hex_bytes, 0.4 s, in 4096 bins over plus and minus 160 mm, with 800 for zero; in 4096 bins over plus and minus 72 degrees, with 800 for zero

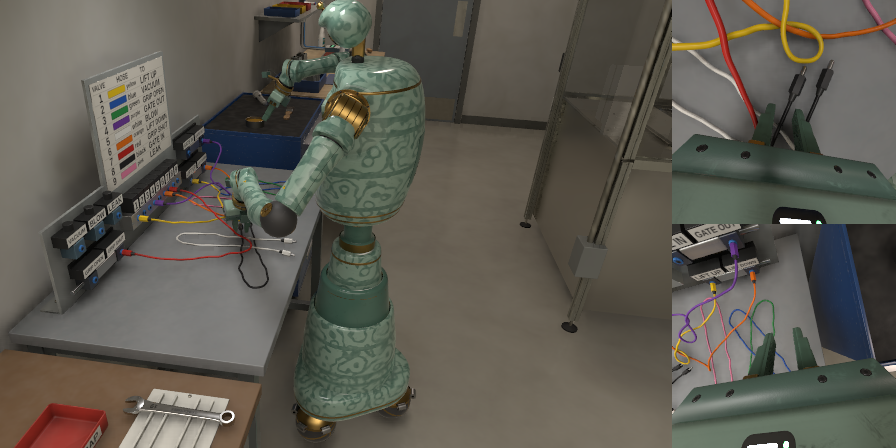R -242 572 1926, -49 87 7, 13 -1 99, 26. L -270 802 1431, -14 94 31, 91 1 41, 25. Base. Camera 827, 2 47 88, 100 -5 0

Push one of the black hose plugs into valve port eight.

800800800800800800C488508027707FF8237FFC54800800800
